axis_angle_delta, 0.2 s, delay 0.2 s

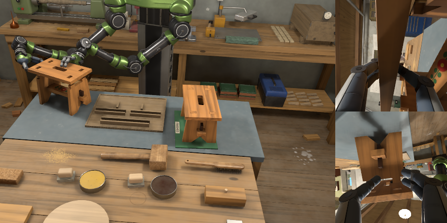R 601 -481 1033, 13 92 -38, -99 15 4, 45, tips 0 -31 145, 12 30 146, -12 31 146. L 632 -289 1092, 100 1 10, 10 2 -99, 11, tips 0 15 144, 12 -14 146, -12 -14 146. Base. Camera 1951 661 1882, -80 -21 -57, -28 96 4

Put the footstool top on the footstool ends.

right position: 0.0 0.1 0.0; gripper: 4.5; thumb: 0.0 0.0 0.0; index: 0.0 0.1 0.0; middle: 0.0 0.1 0.0
left position: -0.1 -0.1 -1.4; rotation: -0.77 -0.18 0.62 1.1; gripper: 0.0; thumb: 0.0 -2.6 -1.4; index: 0.0 2.5 -1.2; middle: 0.0 2.3 -1.2
base: 0.0 0.0 0.0
